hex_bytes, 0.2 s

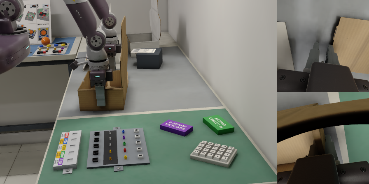R -149 478 1193, 0 100 0, -3 0 -100, 13. L -139 485 1604, 0 100 1, -4 1 -100, 19. Base. Camera 513, -1 35 94, 100 4 0

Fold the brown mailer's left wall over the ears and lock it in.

800800800800800800FFF8008307797F97FD7FAC97800800800
